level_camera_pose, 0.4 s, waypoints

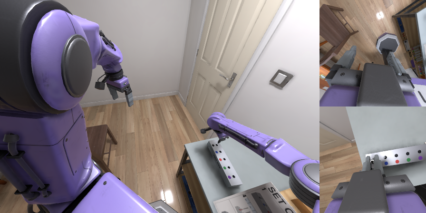R 400 612 367, 50 87 5, 11 -1 -99, 12. L -184 336 411, 0 100 0, 86 0 -51, 94. Base. Camera 758, 0 68 73, 100 0 0
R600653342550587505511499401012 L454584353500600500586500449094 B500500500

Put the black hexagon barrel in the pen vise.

R600656342550587506512500401000
